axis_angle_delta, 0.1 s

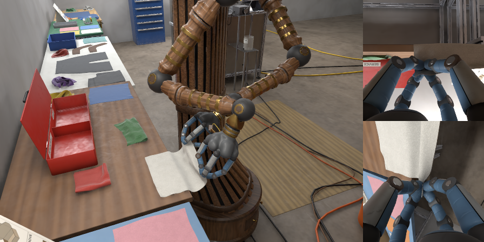R 150 -587 901, -33 -38 -86, 93 -1 -36, 4, tips 0 -13 176, 11 0 175, 1 11 175, -11 -2 174. L -15 -428 899, -56 -64 -53, 78 -18 -60, 6, tips 0 14 176, 11 2 175, -2 -11 175, -12 0 174. Base. Camera 443 -1317 1599, -41 76 -51, 89 45 -3

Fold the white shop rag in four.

right position: -0.1 0.1 2.7; rotation: 0.75 -0.65 0.15 3.6; gripper: 0.0; thumb: 0.0 0.8 -0.5; index: -1.2 0.0 -0.8; middle: -0.1 -1.3 -0.8; ring: 1.2 0.3 -0.7
left position: -0.1 0.2 2.7; rotation: -0.71 0.71 -0.02 1.8; gripper: 0.0; thumb: 0.0 -0.8 -0.5; index: -1.2 -0.2 -0.7; middle: 0.2 1.3 -0.8; ring: 1.1 0.0 -0.7
base: 0.0 0.0 0.0
